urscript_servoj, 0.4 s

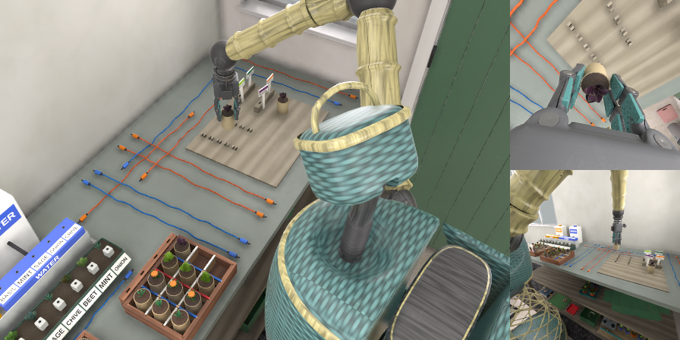R joints 145 37 11 103 -48 -54 -113, 720 -411 989, 0 -1 -100, -72 -69 1, 44. Torso joints 613. Base. Camera -104 493 2060, 41 -53 -75, -78 -62 1
servoj([2.5392, 0.6428, 0.1982, 1.8001, -0.8455, -0.9376, -1.9639])
rq_move(154)
set_torso([0.613])
set_base([0.000, 0.000, 0.0000])

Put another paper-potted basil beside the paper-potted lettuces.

servoj([2.5764, 0.6065, 0.2721, 1.9789, -0.8944, -0.8951, -1.9935])
rq_move(159)
set_torso([0.614])
set_base([0.000, 0.000, 0.0001])
